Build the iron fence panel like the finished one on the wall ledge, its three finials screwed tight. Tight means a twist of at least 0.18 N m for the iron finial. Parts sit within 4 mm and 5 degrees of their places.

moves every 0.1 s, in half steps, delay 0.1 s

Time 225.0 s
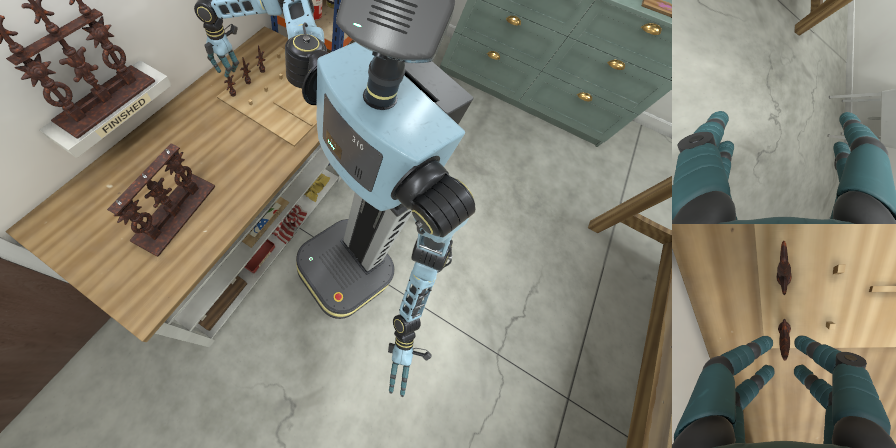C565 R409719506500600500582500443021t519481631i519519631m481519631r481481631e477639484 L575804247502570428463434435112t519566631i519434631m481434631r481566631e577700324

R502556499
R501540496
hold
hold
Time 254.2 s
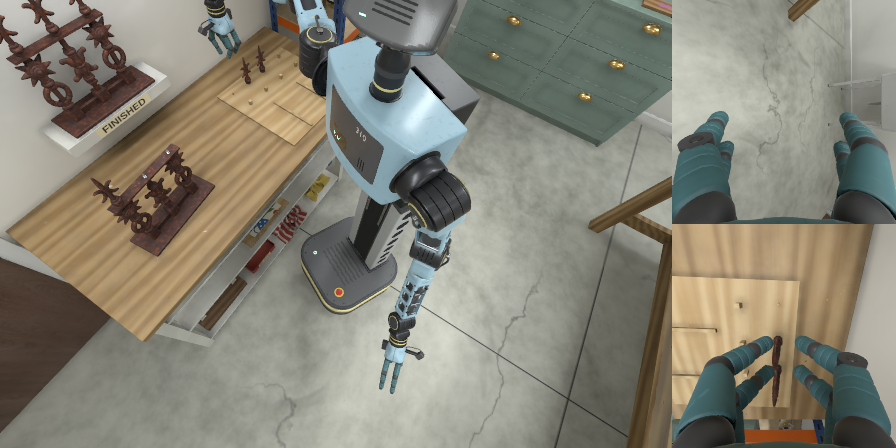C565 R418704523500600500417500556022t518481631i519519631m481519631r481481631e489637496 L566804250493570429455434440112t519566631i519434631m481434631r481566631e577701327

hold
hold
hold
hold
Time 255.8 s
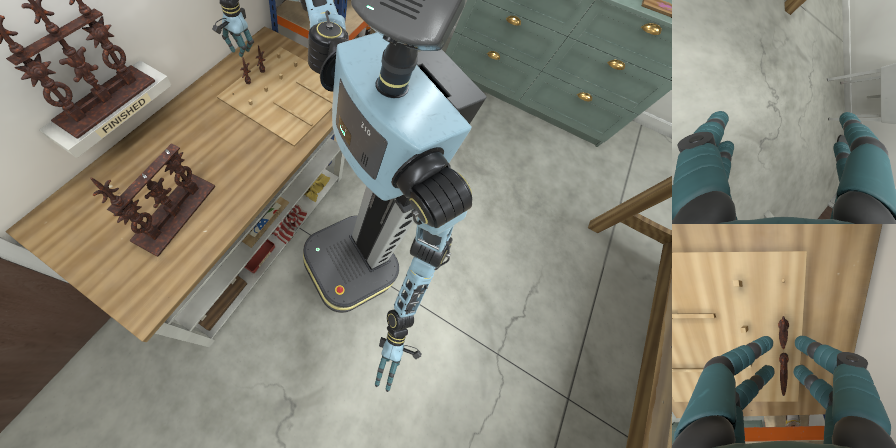C565 R421710525501600500418500557022t518481631i519519631m481519631r481481631e491638498 L565805250492570429454434440112t519566631i519434631m481434631r481566631e577701327

R504554501
R502560499
R501562498
R502562499
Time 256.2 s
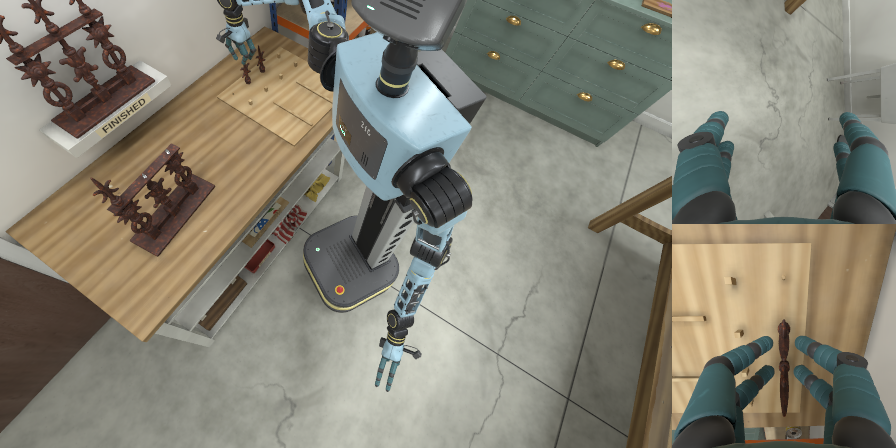C565 R422719525500600500418500557022t518481631i519519631m481519631r481481631e488639497 L565804250492570429454434440112t519566631i519434631m481434631r481566631e577701327

R502556499
R502538501
hold
hold
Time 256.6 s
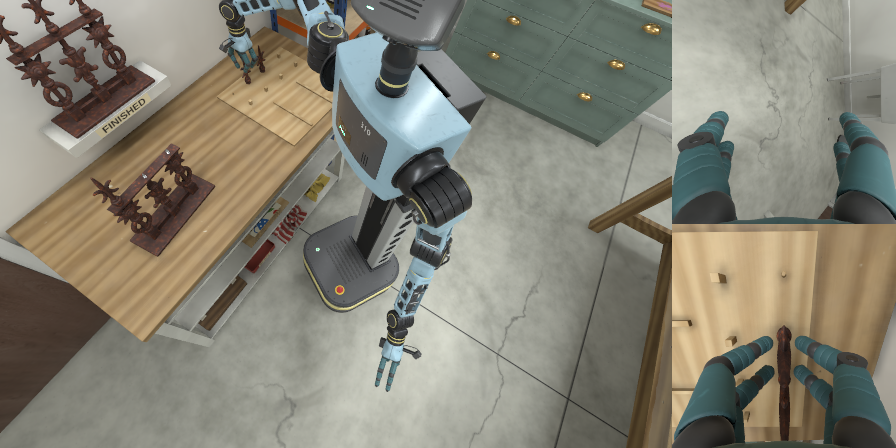C565 R422727525500600500418500557022t518481631i519519631m481519631r481481631e486640496 L565804250492570429454434440112t519566631i519434631m481434631r481566631e577701327

R501502498t500506499i500496500m500496500r500505500
hold
Rt500506500i500496500m500496500r500505500
Rt500504500i500496500m500496500r500505500
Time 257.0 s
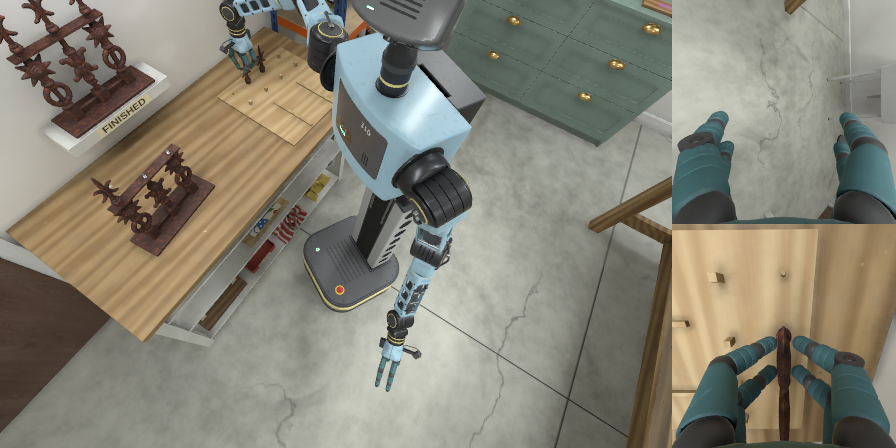C565 R422727525500600500418500557013t518487631i519516631m481515631r481485631e485640496 L565805250492570429454434440112t519566631i519434631m481434631r481566631e577701327

Rt500504500i500496500m500496500r500505500
Rt500505500i500496500m500496500r500505500
Rt500505500i500496500m500496500r500505500
Rt500505500i500496500m500496500r500505500
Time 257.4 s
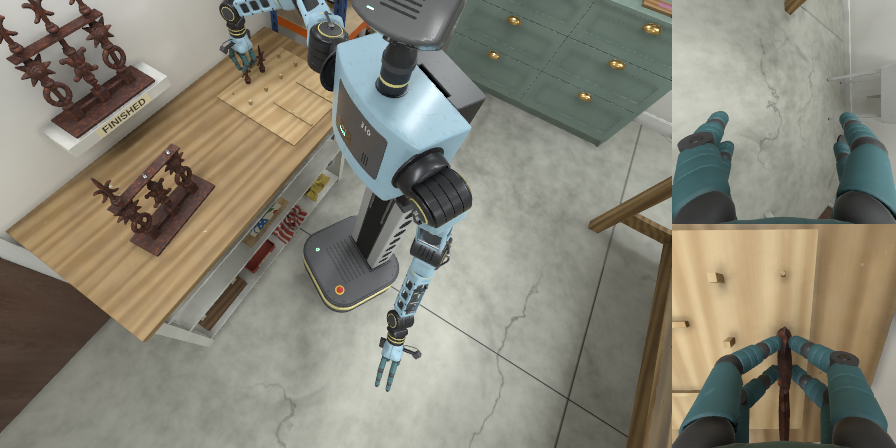C565 R422727525500600500418500557004t518492631i519512631m481511631r481491631e485640496 L565805250492570429454434440112t519566631i519434631m481434631r481566631e577701327

Rt500501500i500499500m500499500r500501500
Rt500510495i500484493m500485493r500515492
Rt501519488i500470482m500471482r500529481
Rt501526482i500462471m500463472r500537471
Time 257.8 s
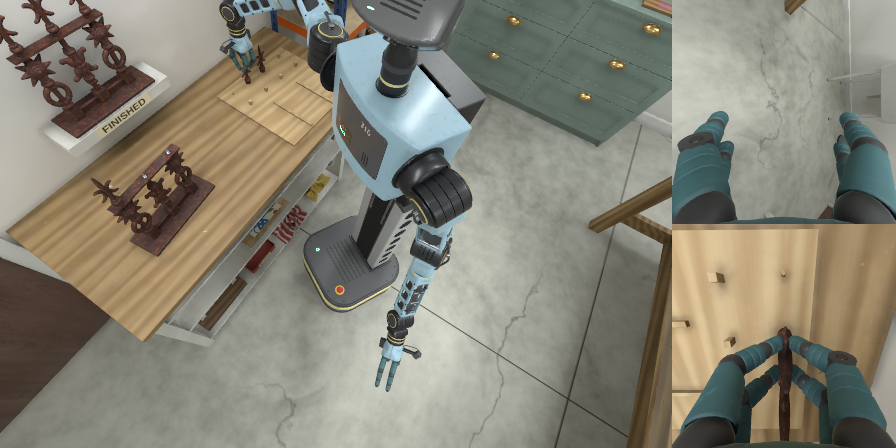C565 R422727525500600500418500557000t518494630i519510631m481509631r481493630e485640496 L565804250492570429454434440112t519566631i519434631m481434631r481566631e577701327

Rt500524483i500463472r500536472
Rt500523484
Rr500535473
Rt500523485
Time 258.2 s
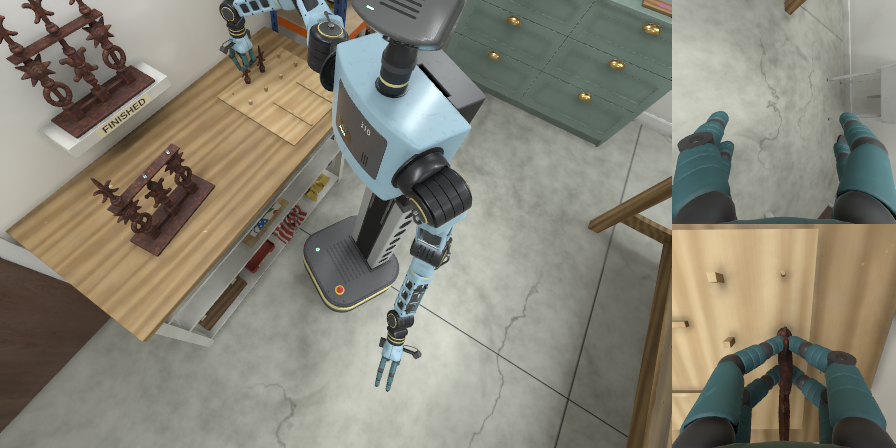C565 R422727525500600500418500557000t519495630i519510630m481509630r481493630e485640496 L565804250492570429454434440112t519566631i519434631m481434631r481566631e577701327

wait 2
R501478498
R501458496502498501500
R500442492502488507500
R495434482504476514500e554494509
R485424458506464523500
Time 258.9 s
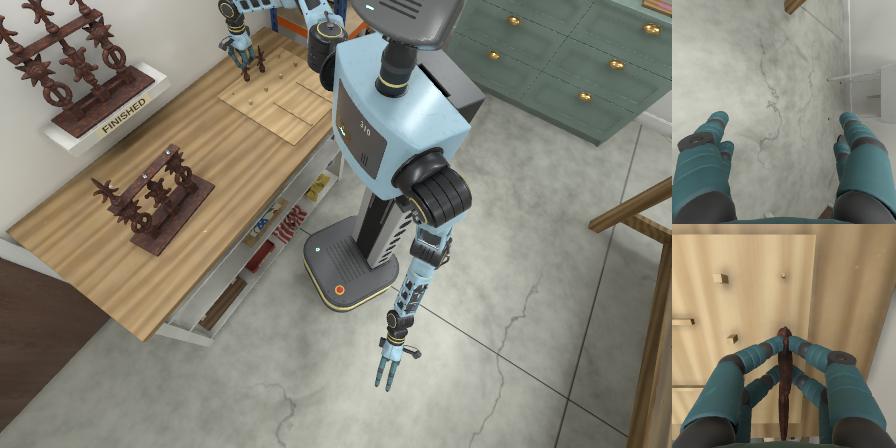C565 R422722524498600500416498555000t519495630i519510630m481509630r481493630e490639497 L565804250492570429454434440112t519566631i519434631m481434631r481566631e577701327

R473414430511454526500
R461412399513450527500
R452414378514450525500
R448422364512454522500
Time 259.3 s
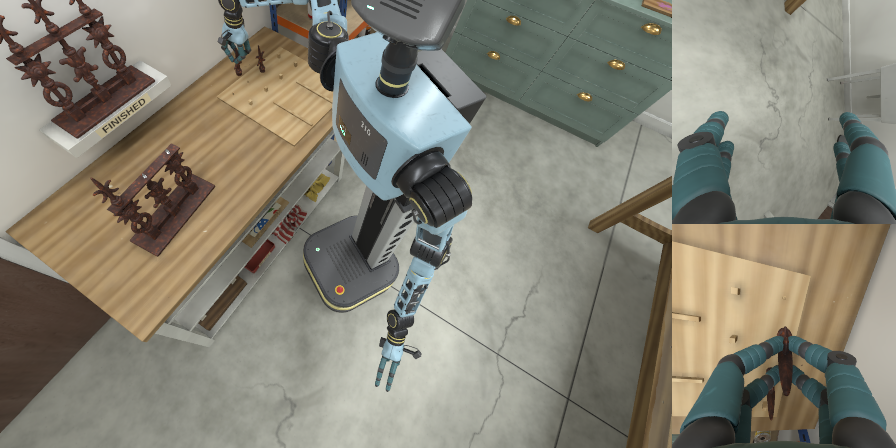C565 R417709514484599504407484533000t519495630i519510630m481509630r481493630e499637498 L565804250492570429454434440112t519566631i519434631m481434631r481566631e577701327

R448428356511458518500e492494500
R449434352511460514500e475498499
R450438350511464512500e457500496
R451442346510464509500
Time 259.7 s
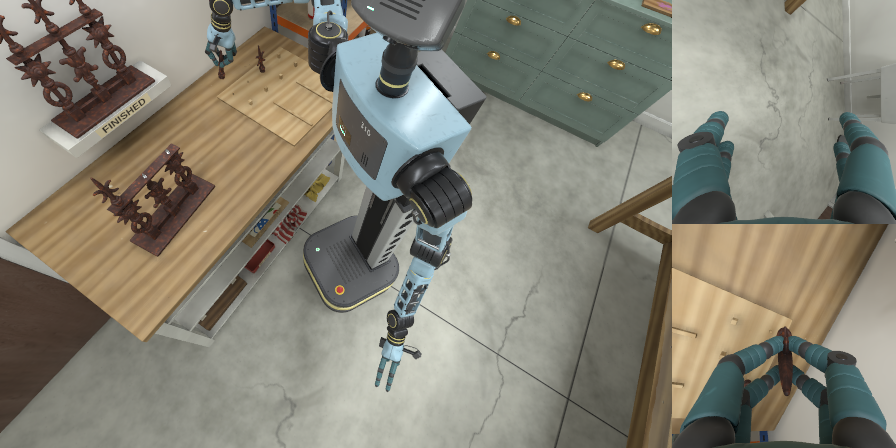C565 R408698492474596506404473509000t519495630i519510630m481509630r481493630e497636498 L565805250492570429454434440112t519566631i519434631m481434631r481566631e577701327

R451444346510466507500
R453446345509468505500
R456446343509468505500
R458448344510470503500t499523486m501464473r501535473
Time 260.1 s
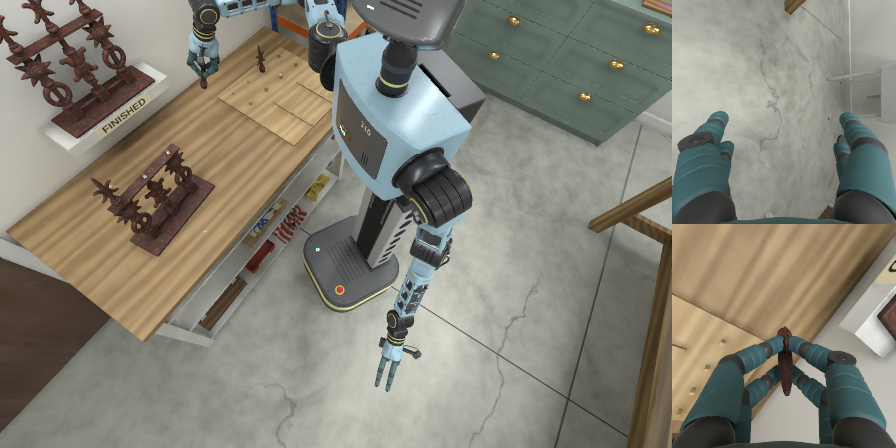C565 R400689468469595507405470490000t519495630i519510630m481509630r481493630e484635496 L565805250492570429454434440112t519566631i519434631m481434631r481566631e577700327

R460450343510468501500
R463450341509468498500
R463450341509468496500
R465452340507468496500
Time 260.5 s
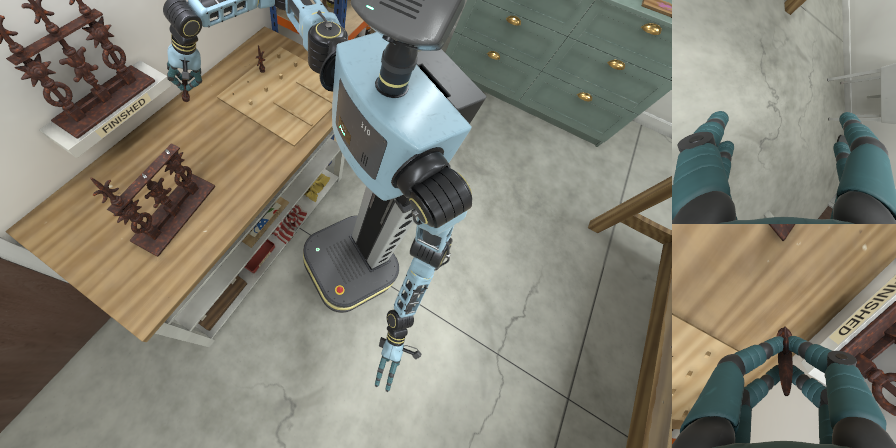C565 R393682443468595507408471472000t518494630i519510630m481509630r481493630e465634488 L565805250493570429454434440112t519566631i519434631m481434631r481566631e577700327

R467452341508468494500
R470454339507468492500e394482392
R472454340507466490500
R474456338507464490500
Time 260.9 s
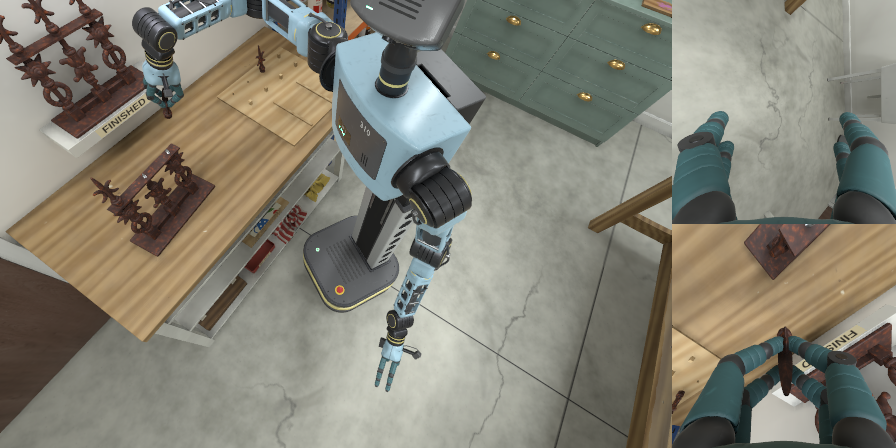C565 R387675418472596506413477456000t518494630i519510630m481509630r481493630e448632472 L564805250493570429454434440112t519566631i519434631m481434631r481566631e577701327

R476456339506462487500
R478460338505458483500
R480462340504454480500
R483470349501450475500
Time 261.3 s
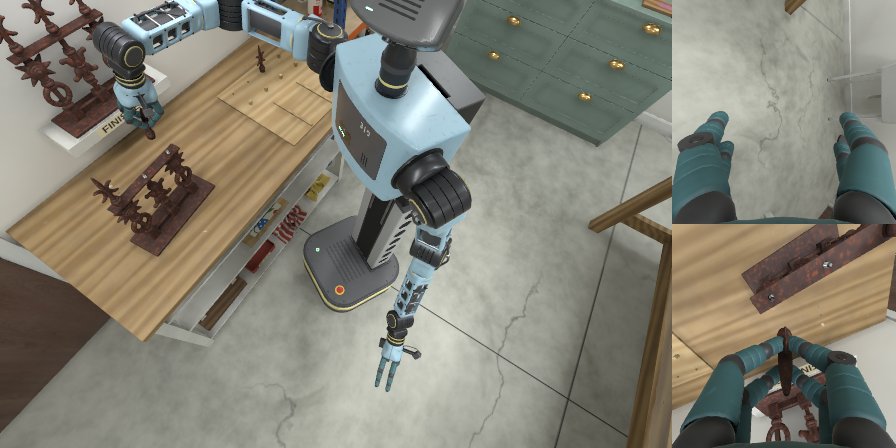C565 R382668393479598504423486438000t518494630i519510630m481509630r481493630e436628449 L565805250493570429454434440112t519566631i519434631m481434631r481566631e577701327

R487478367500448473500
R493492402497450474500
R496504436497456476500
R499520468496468484500t500522486i501463472m501464473r501535473
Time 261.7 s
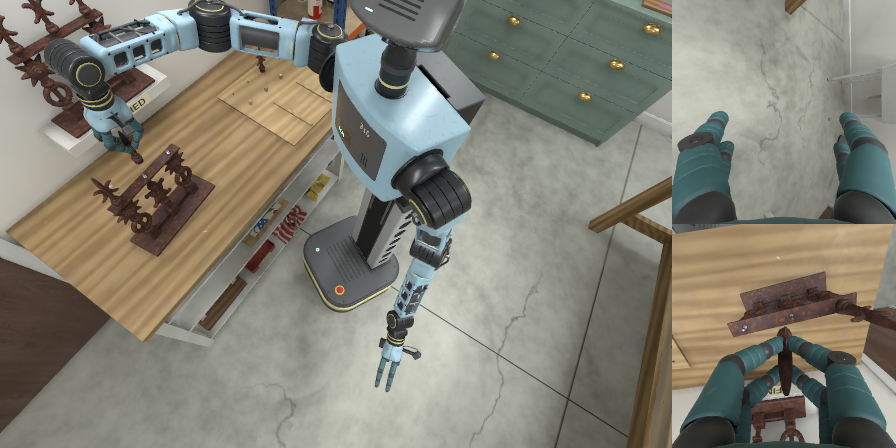C565 R380666373493600501441497419000t518494630i519510630m481509630r481493630e433626428 L565805249493570429454434440112t519566631i519434631m481434631r481566631e577701327

R500530487496480491500
R501526498
hold
hold
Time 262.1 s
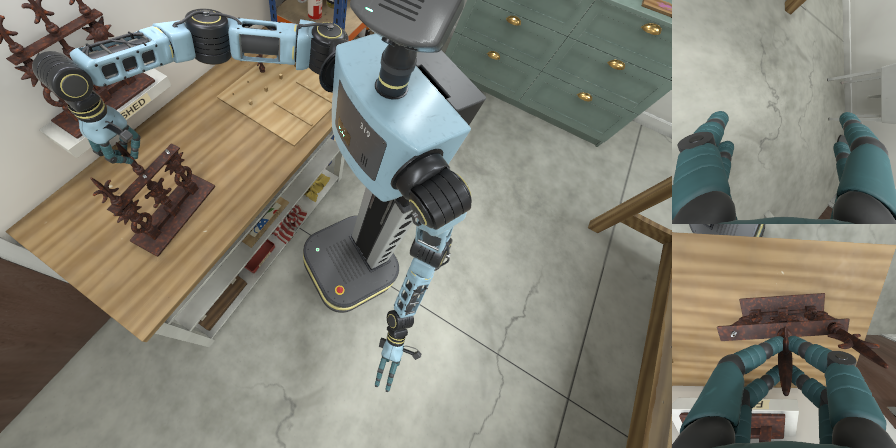C565 R380670370499600499451499413000t518494630i519510630m481509630r481493630e433628425 L565805250492570429454434440112t519566631i519434631m481434631r481566631e577701327

hold
hold
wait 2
R503498503
R505498506
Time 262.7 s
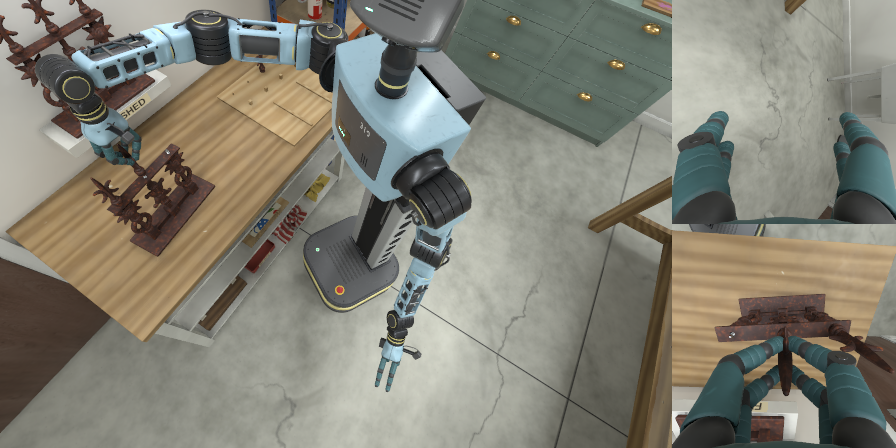C565 R380670370499600499451498413000t518494630i519510630m481509630r481493630e433628425 L565805250492570429454434440112t519566631i519434631m481434631r481566631e577701327

Re501494504
hold
hold
hold
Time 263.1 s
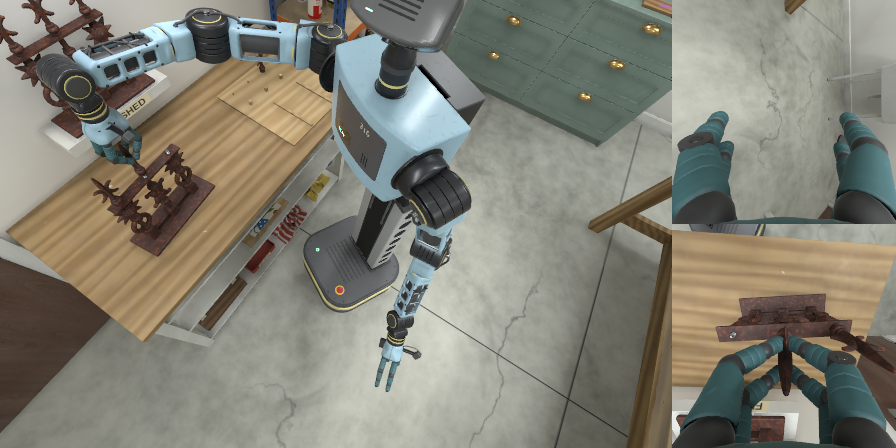C565 R380670371499600499451498413000t518494630i519510630m481509630r481493630e433628426 L565805250492570429454434440112t519566631i519434631m481434631r481566631e577701327

hold
hold
Rt499522487i501463471m501464472r501535473
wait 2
R499504502
R498510501502500501500
R498518501
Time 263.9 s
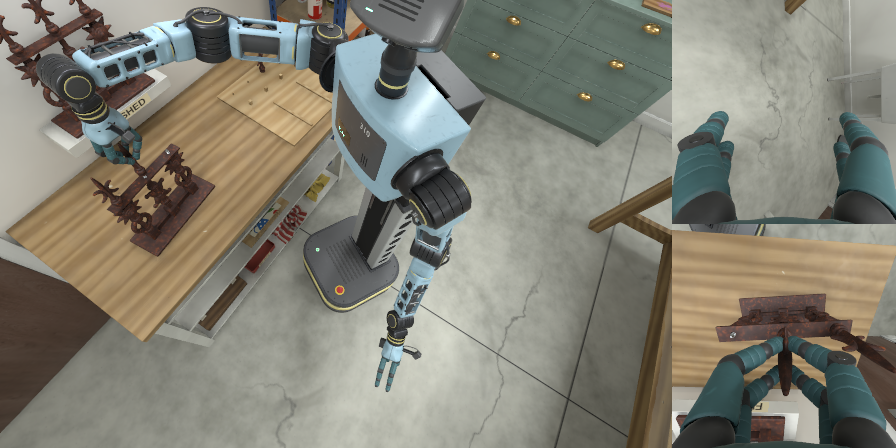C565 R380671371499600499451498413000t518494630i519509630m481509630r481493630e433628426 L565805250492570429454434440112t519566631i519434631m481434631r481566631e577701327

R499522502502508501500
R502518501500546500500
R502510501498582499500
R502502501498580499500
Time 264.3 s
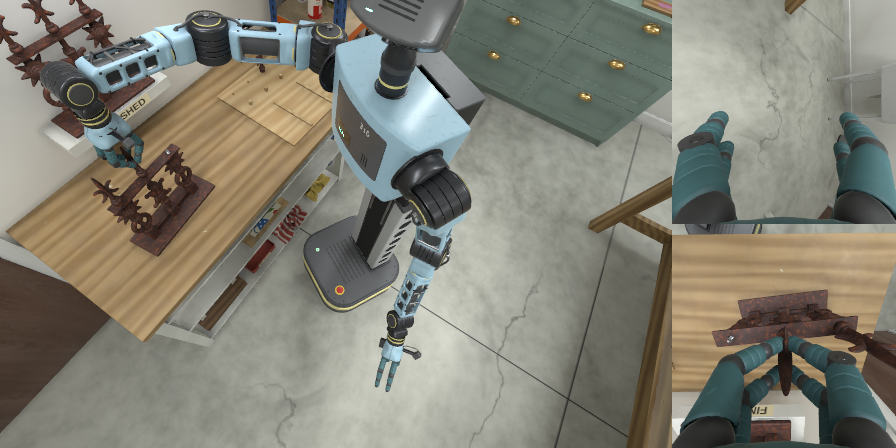C565 R379674371499600500436499423000t518494630i519509630m481509630r481494630e433629425 L565805250492570429454434440112t519566631i519434631m481434631r481566631e577701327

hold
R501500502500524500500
hold
hold
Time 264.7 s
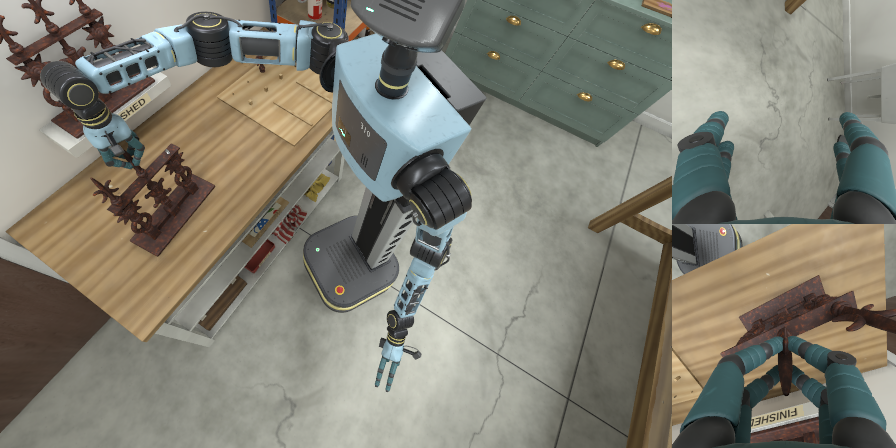C565 R379674371499600500420499440000t518494630i519509630m481509630r481494630e433629425 L565805250492570429454434440112t519566631i519434631m481434631r481566631e577701327

hold
R504502501494500507500t500517491i501470481m501471481r501528482
R506500502490500512500t500506497i500489495m500489495r500510495
R507500504487500517500t500499500i500501500m500501500r500499500
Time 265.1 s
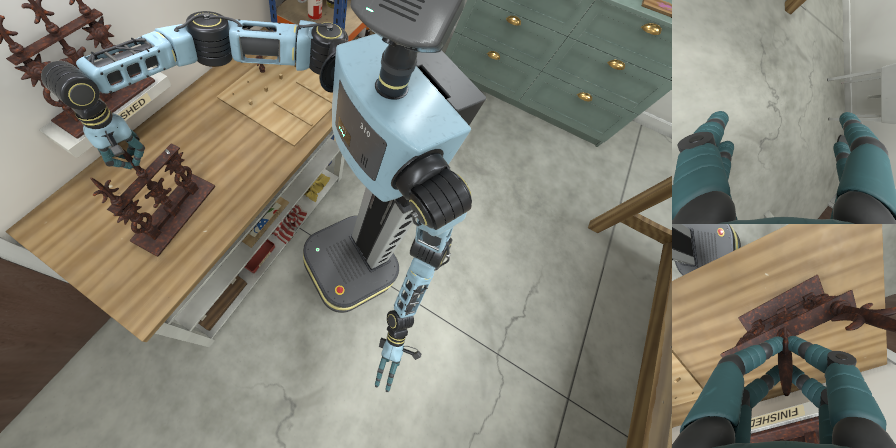C565 R380674370497600498420496440000t518494630i519510630m481509630r481493630e433630428 L565805249492570429454434440112t519566631i519434631m481434631r481566631e577701327

R507502504484500518500t500497500i500503500m500503500r500497500e501502561
R507502504484500520500t500495500i500504500m500504500r500495500
R507502504484500520500t500481500i500517500m500517500r500481500
R511504505484500520500t500473501i500527500m500527500r500473501
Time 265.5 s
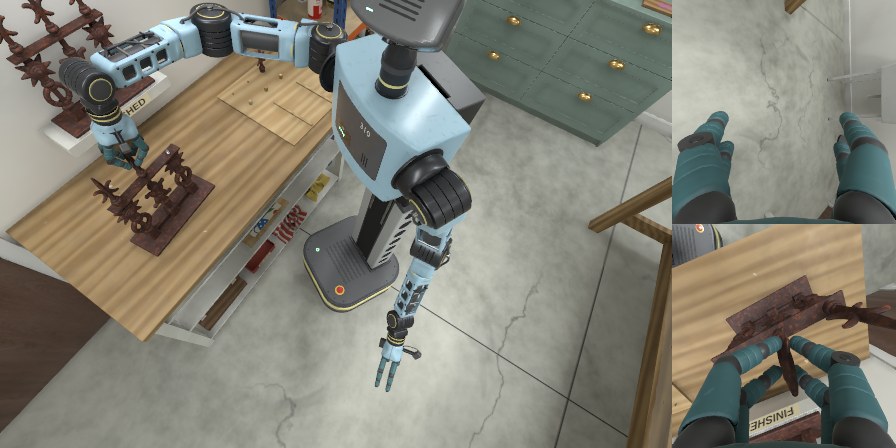C565 R380674371486598490421483441015t518485630i519517631m481516631r481486631e433630437 L565805250492570429454434440112t519566631i519434631m481434631r481566631e577701327

R512506508484500520500i500520500m500521500r500478500
R516508511484500520500t500489500i500510500m500511500r500487500
R513510514484498520500
R492508527i500501500
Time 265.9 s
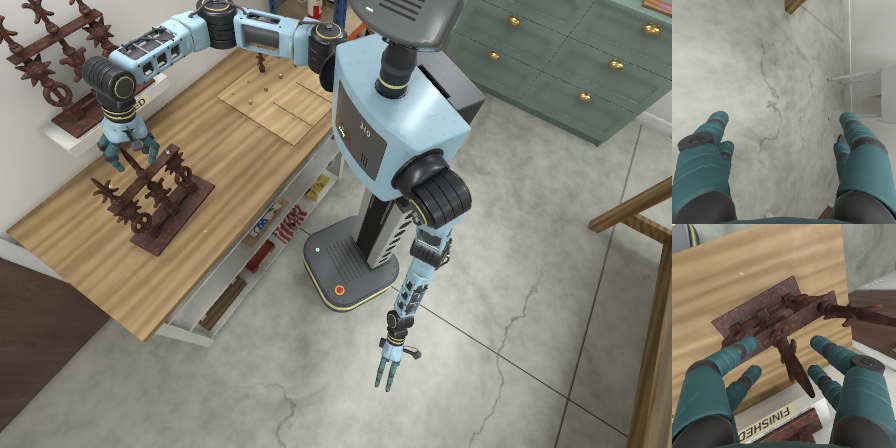C565 R381676372475595482424469443055t518464631i519535631m481536631r481465631e435632447 L565805250492570429454434440112t519566631i519434631m481434631r481566631e577701327

R473504544
R477500571497500503500
R500500585
R542500571
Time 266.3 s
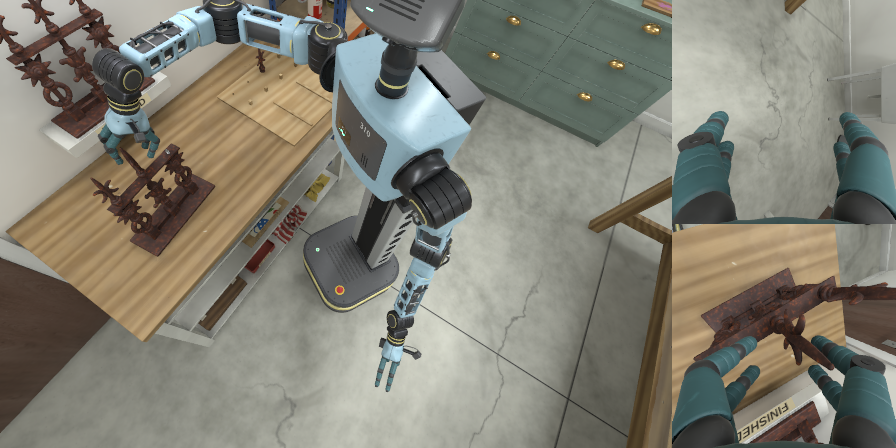C565 R378676381472593479425464444055t518464631i519536631m481536631r481464631e438634455 L564805249492570429454434440112t519566631i519434631m481434631r481566631e577701327

R575498536
R580498490
R570498452i500497500
R565500434i500496500e486494471
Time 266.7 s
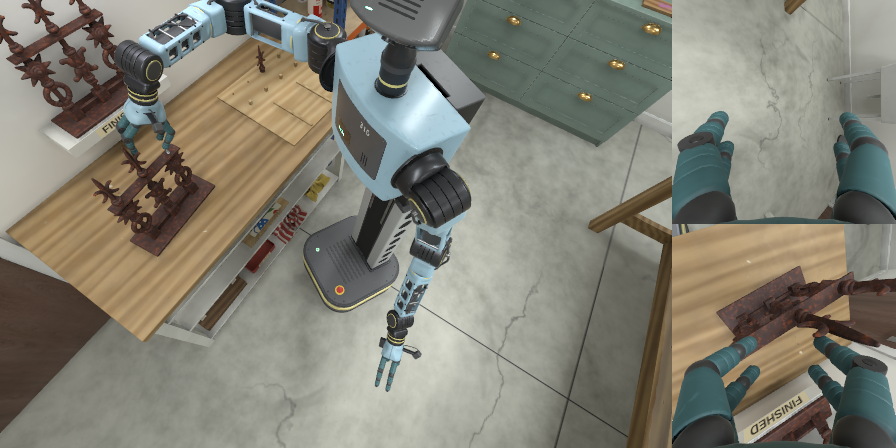C565 R389676383471593479425464444057t518464631i519538631m481536631r481464631e440634461 L565804250492570429454434440112t519566631i519434631m481434631r481566631e577701327

R562500424e482492461
R537500417
R504500416i500501500
R460500438
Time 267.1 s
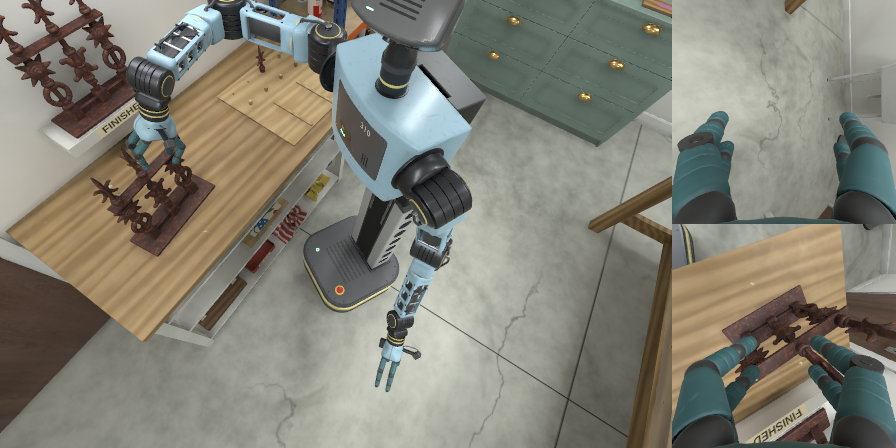C565 R395676370471593479425464444055t518464631i519535631m481535631r481464631e437633453 L565805250492570429454434440112t519566631i519434631m481434631r481566631e577700327

R429500471
R425500516m500503500
R436500550m500504500
R440498570m500505500
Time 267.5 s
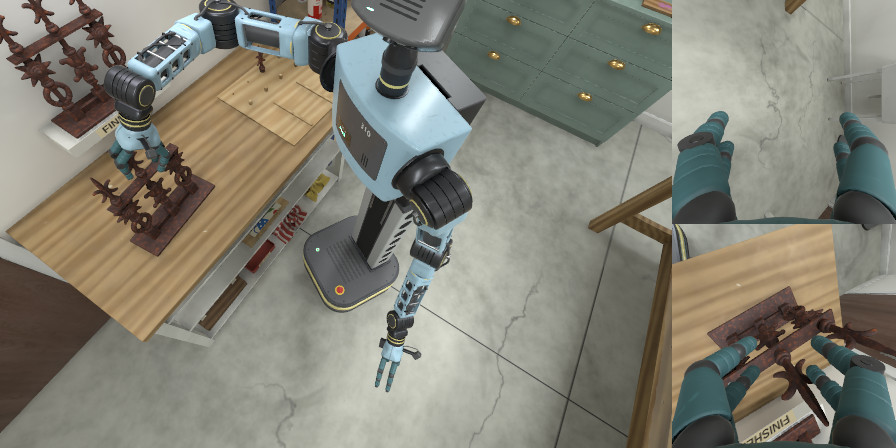C565 R385677368472594479425465444055t518464631i519536631m481534631r481464631e435634448 L565805249492570429454434440112t519566631i519434631m481434631r481566631e577700327

R444498578m500504500
R471498587
R508498588m500499500
R551500563e531498572
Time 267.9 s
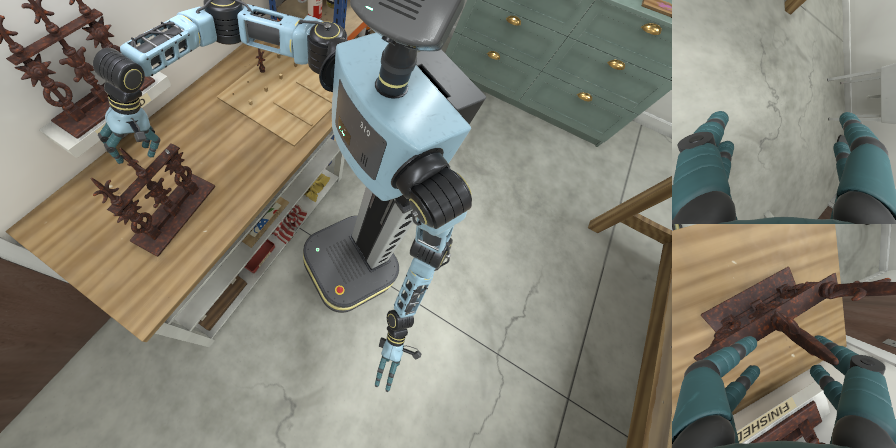C565 R378677381472593478425464444058t518464631i519538631m481538631r481464631e438634456 L565805250492570429454434440112t519566631i519434631m481434631r481566631e577700327

R578498527m500498500e528494554
R580498482i500497500e510494517
R569498447i500495499e494496486
R564500429e485498466
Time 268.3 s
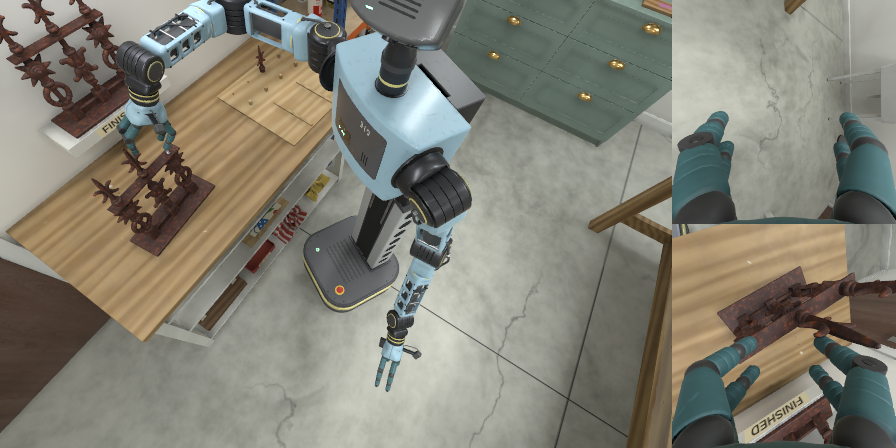C565 R389677382471593479425464444057t518464631i519537631m481536631r481464631e440634461 L565804250492570429454434440112t519566631i519434631m481434631r481566631e577700327

R560500424i500497500e481498459
R530500417i500499500e476498441
R493498417i500501500
R452498444
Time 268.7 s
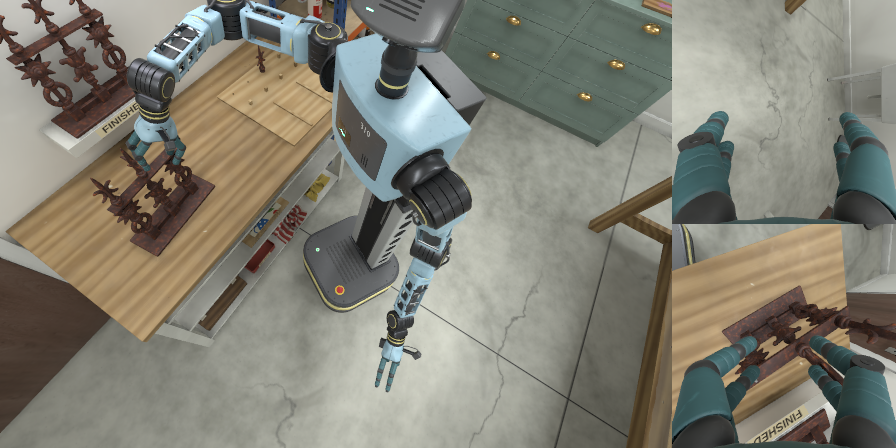C565 R395677370471594479425465444054t518464631i519534631m481534631r481464631e437633453 L565805250492570429454434440112t519566631i519434631m481434631r481566631e577701327

R426500481m500502500
R427500522
R441500552m500504500
R464500552m500505500
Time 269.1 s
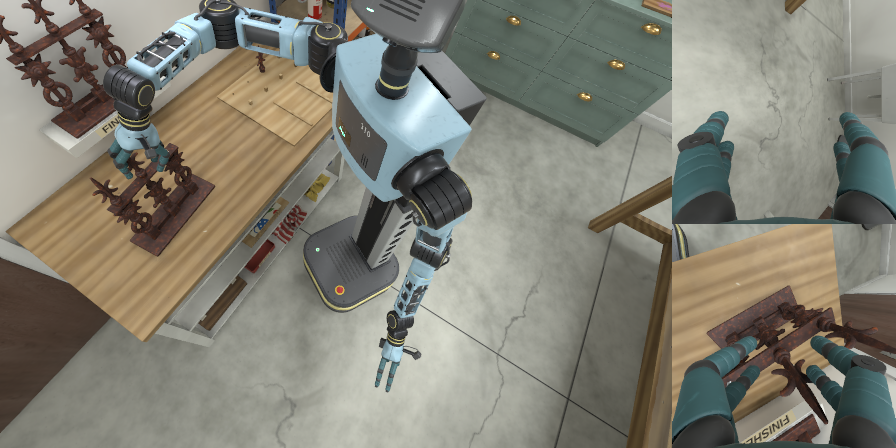C565 R384677369472594479425465444055t518464631i519535631m481535631r481464631e435634448 L565805249492570429454434440112t519566631i519434631m481434631r481566631e577701327

R483498537
R495498517
hold
Rm500498500
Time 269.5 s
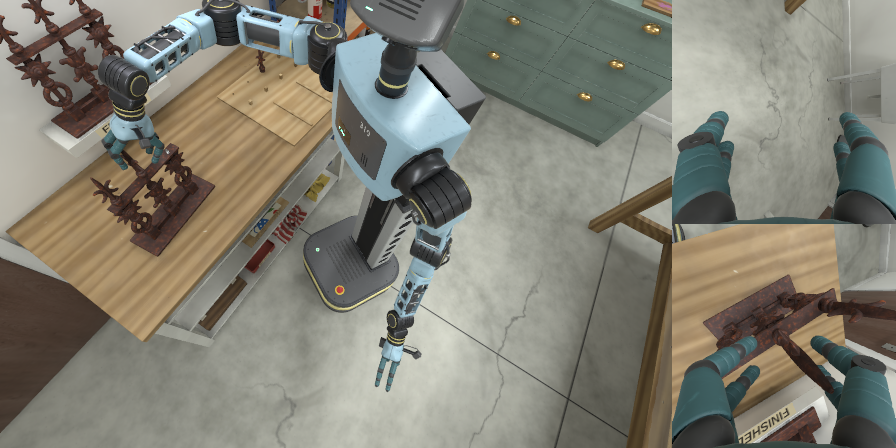C565 R382677374472593479425464444055t518464631i519535631m481539631r481464631e436634451 L565805250492570429454434440112t519566631i519434631m481434631r481566631e577701327

Rm500498500
Rm500498500
Rm500498500
R490498512
R470498533
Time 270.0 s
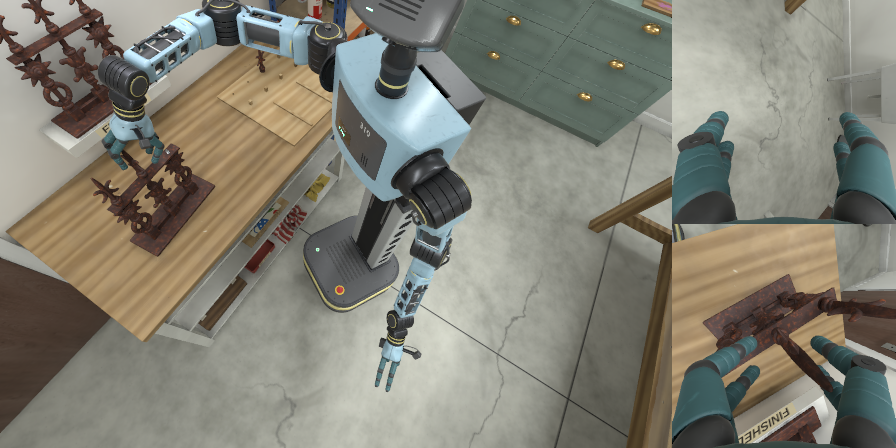C565 R381677374471593479425464444055t518464631i519535631m481537631r481464631e436634451 L565805250492570429454434440112t519566631i519434631m481434631r481566631e577701327

R473498559
R501500582
R540500572e531496573
R570500537
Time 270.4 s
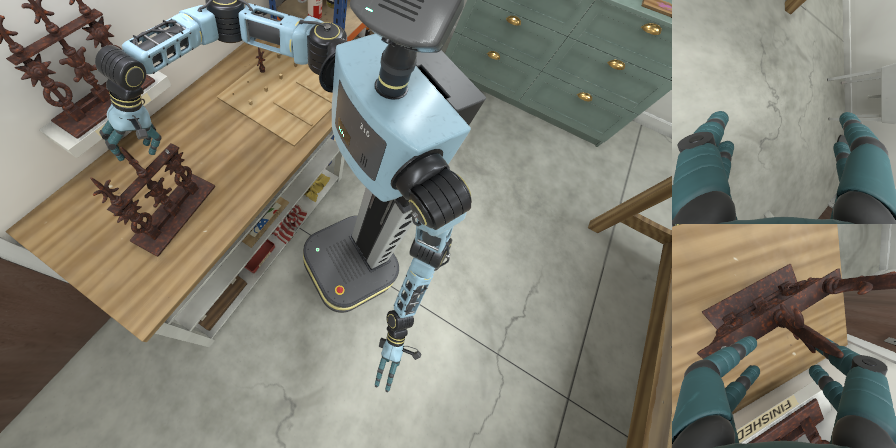C565 R380677383471593479425464444058t518464631i519538631m481537631r481464631e439634458 L564805249492570429454434440112t519566631i519434631m481434631r481566631e577701327

R581498494
R574498455
R563498433i500496500
R562500424
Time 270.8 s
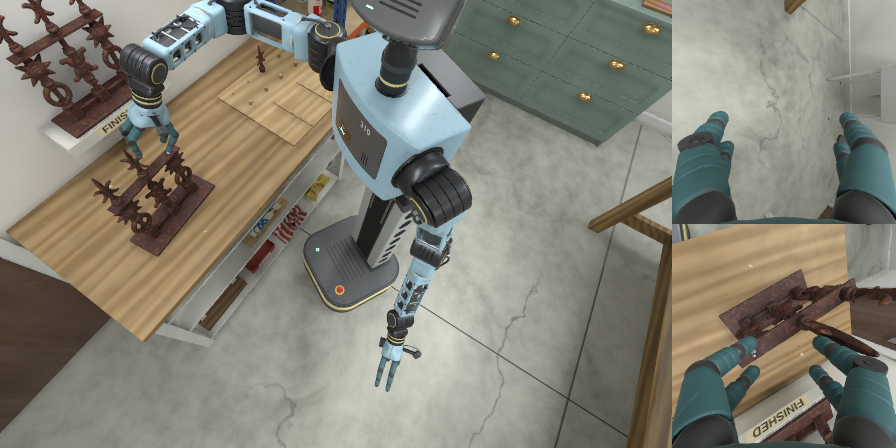C565 R391677380471593479425464444055t518464631i519536631m481537631r481464631e440634460 L565804250492570429454434440112t519566631i519434631m481434631r481566631e577700327

R542500419i500499501
R504500414i500501500
R463498433i500501500e478496425
R434500470i500501500e483496449
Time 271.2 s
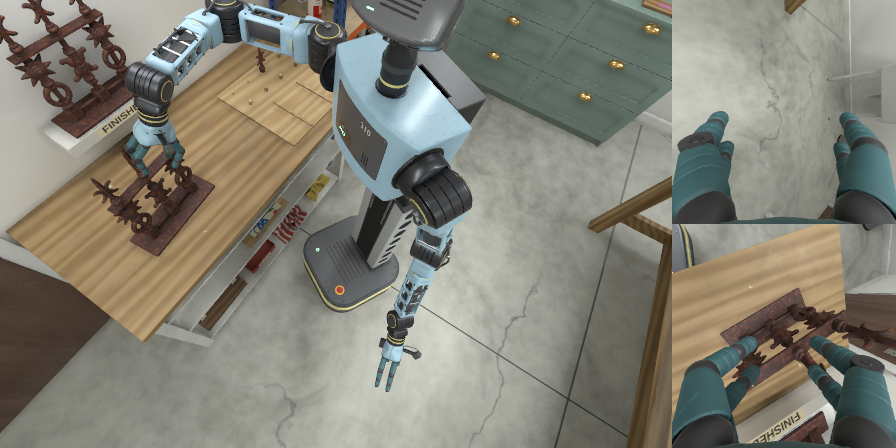C565 R394677368472594479425465444055t518464631i519535631m481534631r481464631e436634450 L565805250492570429454434440112t519566631i519434631m481434631r481566631e577700327

R425500514e496496484
R432500549m500504501
R440498570
R442498579m500504501
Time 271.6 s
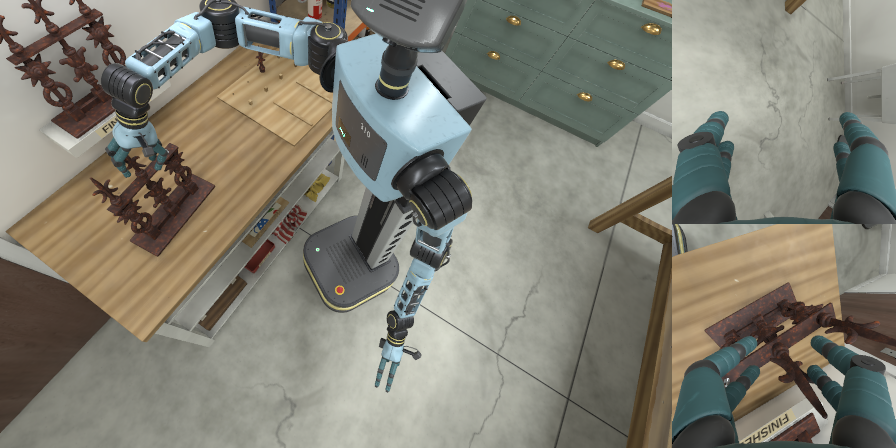C565 R382677371472594479425465444055t518464631i519536631m481537631r481464631e436634449 L565805249492570429454434440112t519566631i519434631m481434631r481566631e577700327

R465498584m500501500
R508500588m500499500
R548500566
R574498526m500498500
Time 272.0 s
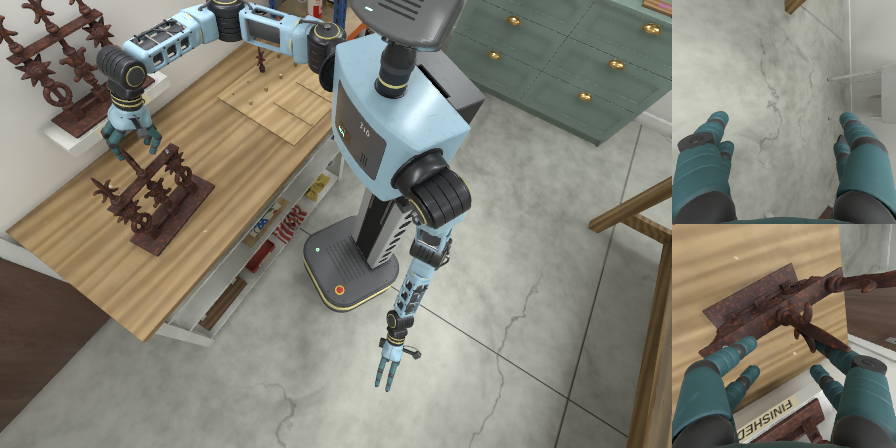C565 R380677384471593478425464444058t518464631i519539631m481538632r481464631e439634459 L564805250492570429454434440112t519566631i519434631m481434631r481566631e577700327

R580498484i500497500
R574498455i500496500
R563500433e486496471
R558500415i500497500e481492451
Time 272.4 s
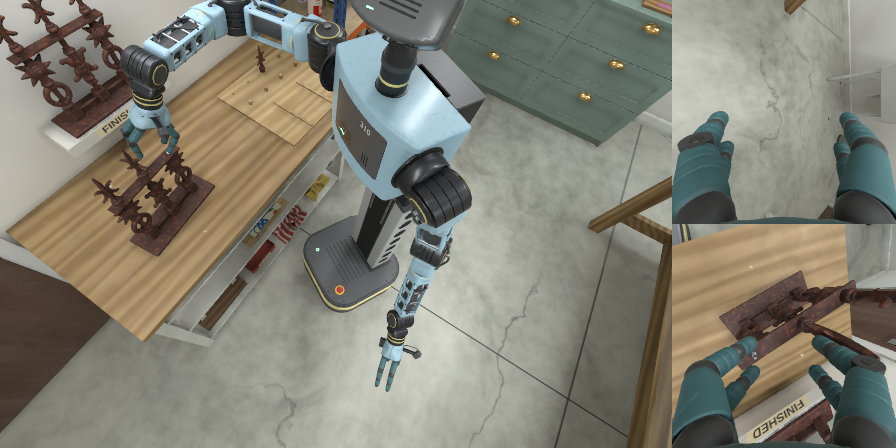C565 R392677380471593479425464444055t518464631i519535631m481536632r481464631e440635460 L565805250492570429454434440112t519566631i519434631m481434631r481566631e577700327

R533500414i500499500
R494498427i500501500
R465490448504494495500
R457474469513486485500
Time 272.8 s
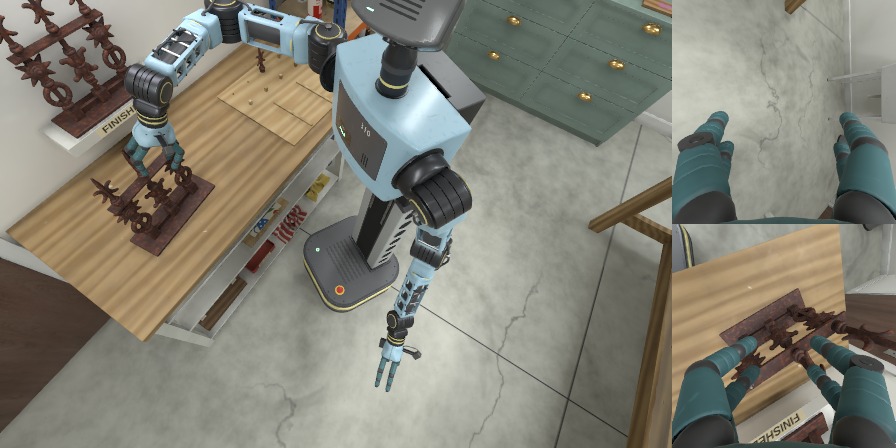C565 R393677368472594479425465443055t518464631i519535631m481533631r481464631e436634450 L565805250492570429454434440112t519566631i519434631m481434631r481566631e577701327

R453464489521478477500m500504500
R448464506527474472500m500505500
R444470519530472469500
R445478524530470469500
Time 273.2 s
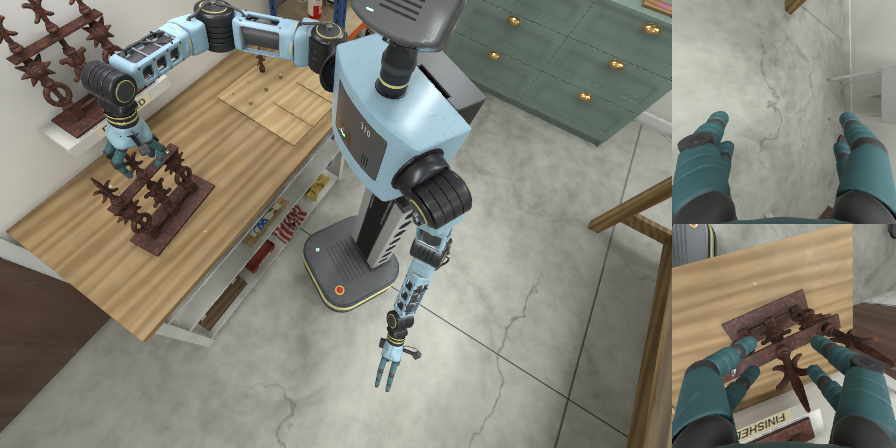C565 R385672367488599489430484431055t518464631i519536631m481536631r481464631e433630437 L565805249493570429454434440112t519566631i519434631m481434631r481566631e577701327

R459484519526452474500t500512500i500488500m500489500r500512500
R478490512518420487500
R494494507510390495500t500512500i500488500m500488500r500512500
R501496504504370499500t500505500i500494500m500494500r500506500e503492484
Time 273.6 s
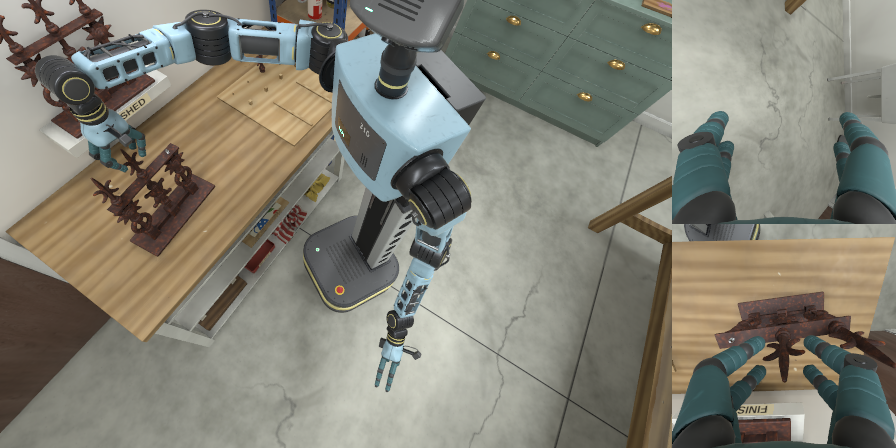C565 R380671370500600499458499409033t518476631i519525631m481527631r481474631e433628424 L565805249492570429454434440112t519566631i519434631m481434631r481566631e577701327

R501498504502362501500t500504500i500495500m500494500r500505500
R501498502501358502500i500496499m500496499r500504499
R501500502499358502500t500508497i500488496m500488496r500512496
R502500501500358500500t500503499i500495499m500495499r500505499
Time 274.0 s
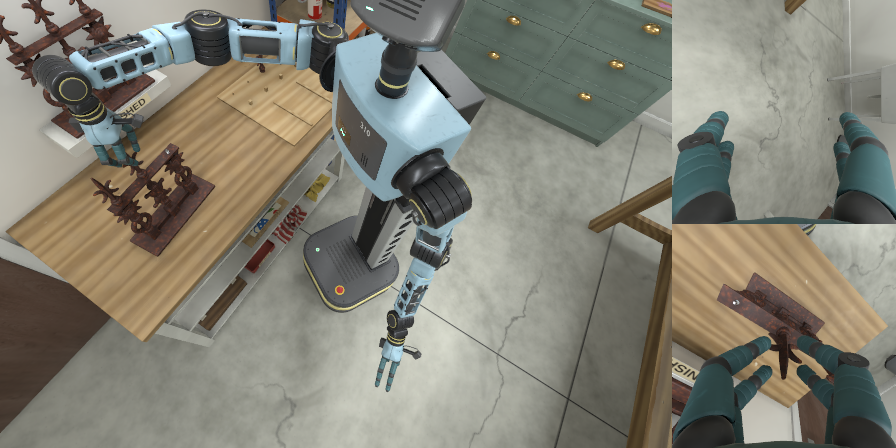C565 R380670370500600500532500405021t518481630i519519630m481520630r481481630e433627423 L565805250492570429454434440112t519566631i519434631m481434631r481566631e577700327

R502500501500358500500t500499501i500502501m500500501r500499501
R502498501500358500500i500505502e502494494
R503498503500380500500m500503501r500496501
R503498503500422500500
